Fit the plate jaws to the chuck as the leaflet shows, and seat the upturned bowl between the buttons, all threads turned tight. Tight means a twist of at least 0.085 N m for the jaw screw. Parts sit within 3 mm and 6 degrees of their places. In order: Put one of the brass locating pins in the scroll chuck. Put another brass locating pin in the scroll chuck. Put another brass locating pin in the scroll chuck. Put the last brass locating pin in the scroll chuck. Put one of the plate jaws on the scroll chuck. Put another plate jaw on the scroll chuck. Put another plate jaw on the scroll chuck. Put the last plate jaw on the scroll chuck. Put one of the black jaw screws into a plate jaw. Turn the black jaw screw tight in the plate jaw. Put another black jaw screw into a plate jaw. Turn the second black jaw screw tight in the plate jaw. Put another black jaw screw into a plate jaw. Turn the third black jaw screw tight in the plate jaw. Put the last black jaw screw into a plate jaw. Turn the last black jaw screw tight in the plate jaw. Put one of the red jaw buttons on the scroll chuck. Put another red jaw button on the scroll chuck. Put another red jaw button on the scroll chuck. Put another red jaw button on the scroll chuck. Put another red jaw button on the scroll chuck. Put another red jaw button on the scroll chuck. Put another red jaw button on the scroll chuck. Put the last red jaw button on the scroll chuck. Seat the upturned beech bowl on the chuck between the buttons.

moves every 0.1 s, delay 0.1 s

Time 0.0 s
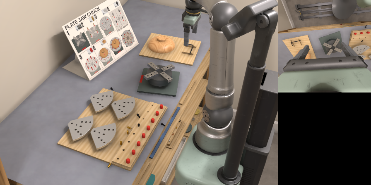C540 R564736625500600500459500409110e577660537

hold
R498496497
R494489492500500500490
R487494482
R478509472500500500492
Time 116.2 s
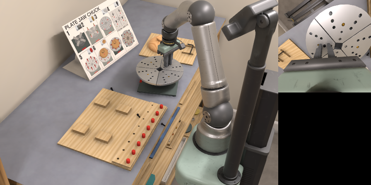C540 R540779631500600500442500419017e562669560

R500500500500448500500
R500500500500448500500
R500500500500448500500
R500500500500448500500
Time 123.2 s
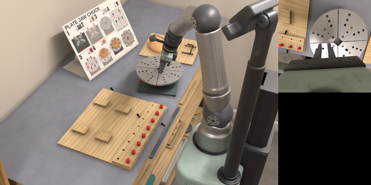C540 R529772608471596501504500600019e563661538

R489500478499471509500
R489500478498471509500
R489500479497471508500
R488501478496471507500
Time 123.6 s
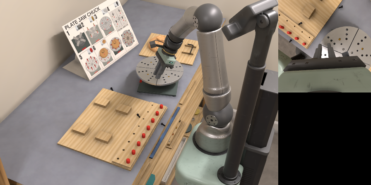C540 R524772598462591484460500592019e562662540

R489501478495471506500
R489500479494470506500
R489500478493471506500
R489501478493471505500
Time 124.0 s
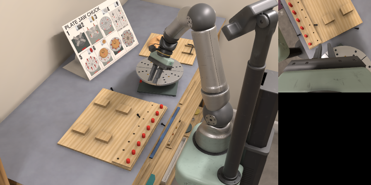C540 R519773589466585460424500565019e556665546

R490501478493471504500
R489501478492471503500
R489500478491471502500
R489501478491471501500
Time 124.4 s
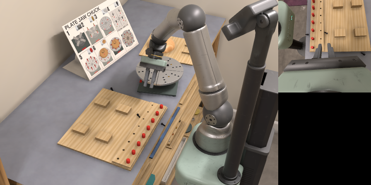C540 R514773580481579442405500531019e550668550

R489501478492471501500
R489501478492471500500
R489502478492471498500
R489506478492471497500
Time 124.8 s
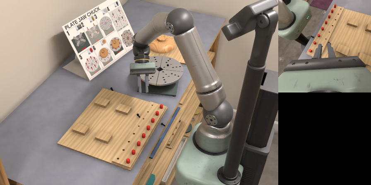C540 R510773571509571430401500486019e540673552

R489512479492473497500
R492527485494480498500
R495539491497488499500
R498536496499494499500
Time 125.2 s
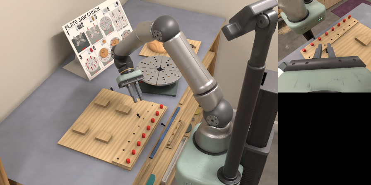C540 R505780562540562432414500450019e528682554

R500526498e486515503
R500513500e493507500
R500504500
hold
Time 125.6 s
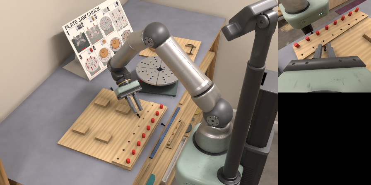C540 R504791561544561434417500445019e521689556

hold
hold
R500506500500501500500
R500512500
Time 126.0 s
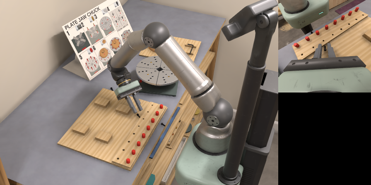C540 R505792561543561434416500445019e520689556

R500513501
R500510500
R500506500
hold
